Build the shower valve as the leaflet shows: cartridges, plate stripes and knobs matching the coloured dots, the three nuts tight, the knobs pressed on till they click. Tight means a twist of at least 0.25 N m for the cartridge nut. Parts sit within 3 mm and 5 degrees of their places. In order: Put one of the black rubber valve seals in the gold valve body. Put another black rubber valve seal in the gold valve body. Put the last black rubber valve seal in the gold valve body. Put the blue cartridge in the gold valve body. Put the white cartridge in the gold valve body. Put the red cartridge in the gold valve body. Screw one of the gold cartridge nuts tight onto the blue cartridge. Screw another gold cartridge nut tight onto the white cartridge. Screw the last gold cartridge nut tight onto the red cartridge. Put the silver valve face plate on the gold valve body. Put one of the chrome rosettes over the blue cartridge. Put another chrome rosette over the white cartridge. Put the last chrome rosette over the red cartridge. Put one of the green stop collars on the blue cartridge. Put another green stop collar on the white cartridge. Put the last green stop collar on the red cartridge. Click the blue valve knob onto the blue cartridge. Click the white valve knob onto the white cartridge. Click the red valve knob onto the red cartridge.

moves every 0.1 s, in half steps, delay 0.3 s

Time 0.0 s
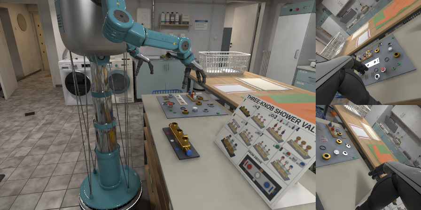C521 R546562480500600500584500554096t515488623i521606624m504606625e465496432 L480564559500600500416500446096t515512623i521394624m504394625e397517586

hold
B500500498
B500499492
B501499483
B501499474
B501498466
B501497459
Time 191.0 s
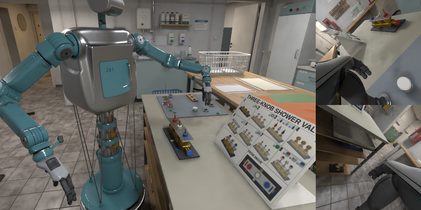C521 R417636381500600500580500440096t515488623i521606624m504606625e343562434 L587615561499600500490500599062t515492624i523415625m506415625e521550603

L500504498
hold
hold
L502510502t500496500i500504500m500503500
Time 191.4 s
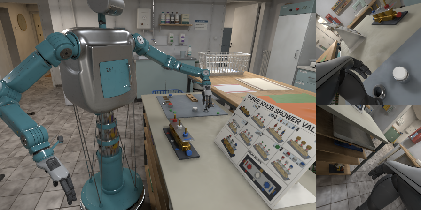C521 R417636381500600500580500440096t515488623i521606624m504606625e343562434 L588620564500600500486500599062t515492624i523415625m506415625e522552600

L507520503t500494500i500503500m500502500
L509532502t501484499i500508500m500507499
L507540503t500497500i500502500m500502500
L502536502t500503500i500499500
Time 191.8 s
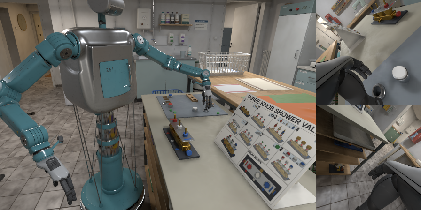C521 R417636381500600500580500440096t515488623i521606624m504606625e343562434 L588622564500600500486500599058t515490624i523417625m506416625e522553599

L500524500
L500512500500500498500
hold
hold
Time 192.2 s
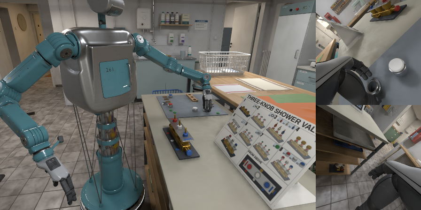C521 R417636381500600500580500440096t515488623i521606624m504606625e343562434 L589629565500600500487500599051t515485624i523420625m506419625e524555592

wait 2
Lt500495500i500505500m500505500
hold
Li500505500m500505500
L500502500t499496500i500504500m500505500
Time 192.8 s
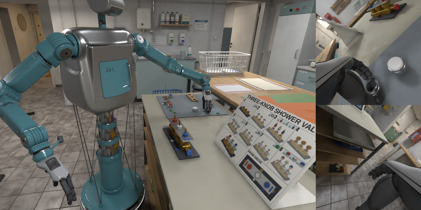C521 R417636381500600500580500440096t515488623i521606624m504606625e343562434 L589630565500600500487500599053t516487624i523419625m507419625e524556591

Li500504500m500505500
Lt500496500i500504500m500505500
Lt500496500i500504500m500505500
Lt500495500i500504500m500505500
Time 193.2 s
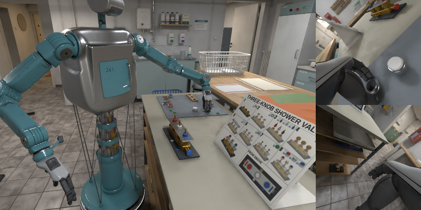C521 R417636381500600500580500440096t515488623i521606624m504606625e343562434 L589630565500600500486500599043t515483624i523426625m507425625e524556591

Li500504500m500505500
Lt500499500i500504500m499500500
L500502500t500495499i500501500m500502499
Lt500492499i500501500m500503499
Li500501499
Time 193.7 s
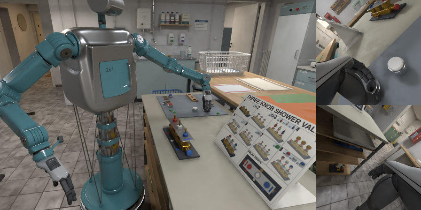C521 R417636381500600500580500440096t515488623i521606624m504606625e343562434 L589630565500600500486500599037t515482625i524431625m507430626e524556591

Lt500492499i500503499m500504499
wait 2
L500488500
L500474498
L496450489
L487432472
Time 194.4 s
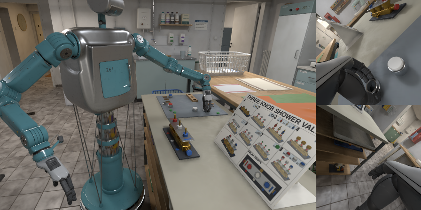C521 R417636381500600500580500440096t515488623i521606624m504606625e343562434 L589630565500600500487500599036t515481624i524431625m507430625e524556591

L476428448
L465436425
L459448410
L455458405
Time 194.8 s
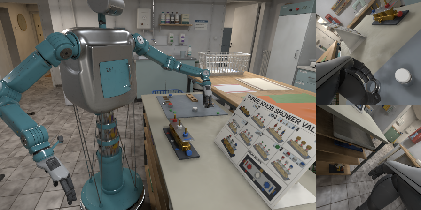C521 R417636381500600500580500440096t515488623i521606624m504606625e343562434 L588618561501600500486500599036t515481624i524431625m507430625e522553599

L455464403
L455468401
L455472401
L455476401e516510466
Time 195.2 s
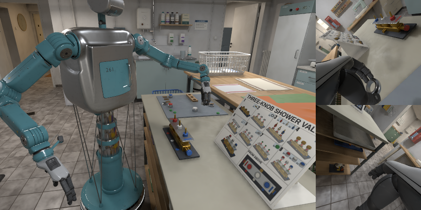C521 R417636381500600500580500440096t515488623i521606624m504606625e343562434 L579608542501600501486500599036t515481624i524431625m507430625e520550604

L454478399
L454480399
L454482399
L454484399
